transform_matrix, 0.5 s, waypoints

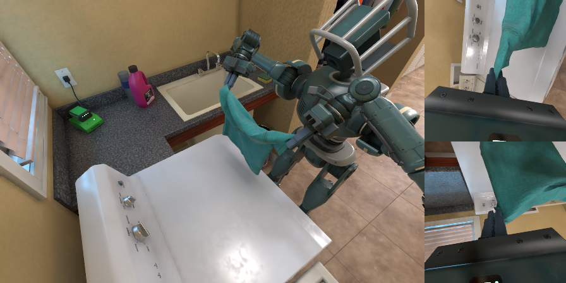R 405 -226 1269, 70 25 -67, -33 94 0, 3. L 405 128 1264, 72 -20 -66, -68 0 -74, 3. Base. Camera 761 367 1686, -29 -64 -71, -87 48 -8
right matrix: -0.628 -0.333 0.703 0.405 -0.224 0.943 0.246 -0.226 -0.745 -0.003 -0.667 1.269; gripper: 0.003
left matrix: -0.149 -0.676 0.722 0.405 -0.980 0.005 -0.197 0.128 0.130 -0.737 -0.663 1.264; gripper: 0.003
base: 0.000 0.000 0.000

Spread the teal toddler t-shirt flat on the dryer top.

right matrix: -0.624 -0.332 0.707 0.421 -0.228 0.943 0.242 -0.226 -0.747 -0.011 -0.664 1.228; gripper: 0.006
left matrix: -0.149 -0.676 0.721 0.421 -0.980 0.006 -0.197 0.129 0.129 -0.737 -0.664 1.223; gripper: 0.005
